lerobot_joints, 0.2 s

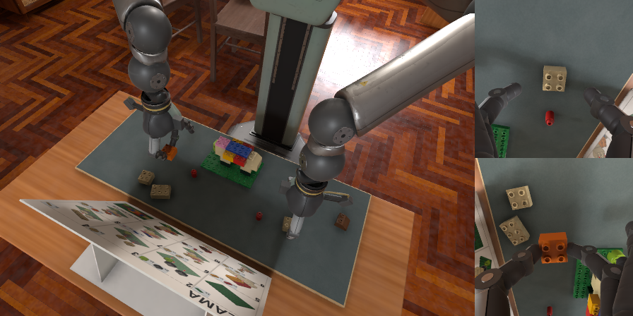R joints 101 18 -113 82 -71 12 -30, 590 -104 113, 1 0 -100, -100 -7 -1, 25, tips 0 -22 144, 23 85 142, 0 20 146, -23 83 143. L joints 101 33 -124 86 -62 11 -25, 589 249 64, 1 0 -100, 98 21 1, 72, tips 0 45 145, 23 -100 132, 0 -45 147, -23 -101 131. Torso joints 674. Base. Camera 922 233 688, -55 -23 -80, -45 89 5
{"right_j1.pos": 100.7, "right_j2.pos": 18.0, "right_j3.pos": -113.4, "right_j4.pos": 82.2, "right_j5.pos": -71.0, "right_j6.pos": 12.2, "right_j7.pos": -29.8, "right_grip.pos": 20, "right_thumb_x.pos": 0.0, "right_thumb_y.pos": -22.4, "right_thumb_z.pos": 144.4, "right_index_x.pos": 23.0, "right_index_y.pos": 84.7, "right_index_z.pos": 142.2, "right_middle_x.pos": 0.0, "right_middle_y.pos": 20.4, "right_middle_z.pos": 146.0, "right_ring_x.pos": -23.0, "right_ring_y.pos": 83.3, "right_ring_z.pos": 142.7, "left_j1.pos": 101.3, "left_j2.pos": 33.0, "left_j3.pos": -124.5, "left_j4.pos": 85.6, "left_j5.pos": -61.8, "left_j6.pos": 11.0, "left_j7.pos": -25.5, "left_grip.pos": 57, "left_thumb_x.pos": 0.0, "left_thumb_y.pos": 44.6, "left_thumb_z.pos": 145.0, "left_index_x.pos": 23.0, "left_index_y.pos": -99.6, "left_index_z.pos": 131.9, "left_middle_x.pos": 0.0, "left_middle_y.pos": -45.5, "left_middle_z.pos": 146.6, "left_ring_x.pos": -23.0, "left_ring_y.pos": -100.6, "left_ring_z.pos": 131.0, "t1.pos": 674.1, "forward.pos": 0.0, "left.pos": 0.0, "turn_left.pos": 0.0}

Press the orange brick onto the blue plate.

{"right_j1.pos": 102.8, "right_j2.pos": 14.4, "right_j3.pos": -112.7, "right_j4.pos": 86.9, "right_j5.pos": -70.9, "right_j6.pos": 13.0, "right_j7.pos": -20.7, "right_grip.pos": 8, "right_thumb_x.pos": 0.0, "right_thumb_y.pos": -1.4, "right_thumb_z.pos": 135.7, "right_index_x.pos": 23.0, "right_index_y.pos": 82.7, "right_index_z.pos": 143.4, "right_middle_x.pos": 0.0, "right_middle_y.pos": -12.9, "right_middle_z.pos": 129.7, "right_ring_x.pos": -23.0, "right_ring_y.pos": 79.4, "right_ring_z.pos": 145.0, "left_j1.pos": 101.4, "left_j2.pos": 33.0, "left_j3.pos": -124.5, "left_j4.pos": 85.6, "left_j5.pos": -61.8, "left_j6.pos": 11.0, "left_j7.pos": -25.4, "left_grip.pos": 49, "left_thumb_x.pos": 0.0, "left_thumb_y.pos": 38.6, "left_thumb_z.pos": 145.0, "left_index_x.pos": 23.0, "left_index_y.pos": -102.4, "left_index_z.pos": 129.2, "left_middle_x.pos": 0.0, "left_middle_y.pos": -40.0, "left_middle_z.pos": 146.5, "left_ring_x.pos": -23.0, "left_ring_y.pos": -103.3, "left_ring_z.pos": 129.0, "t1.pos": 673.9, "forward.pos": 0.0, "left.pos": -0.1, "turn_left.pos": 0.0}
